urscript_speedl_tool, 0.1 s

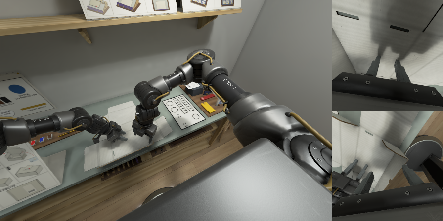R -125 541 295, -23 97 -2, 89 20 -41, 80. L -266 633 350, 38 90 19, -43 0 90, 40. Base. Head -25 48. Camera 651, 0 74 67, 100 0 0

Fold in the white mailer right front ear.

speedl(in_tool([-0.063, -0.018, 0.025, -0.05, -0.01, 1.43]), a=5) # right
rq_move(69) # right
speedl(in_tool([0.000, 0.000, 0.000, 0.00, 0.00, 0.00]), a=5) # left
rq_move(162) # left
set_base([0.000, 0.000, 0.00])
set_head([0.00, 0.00])
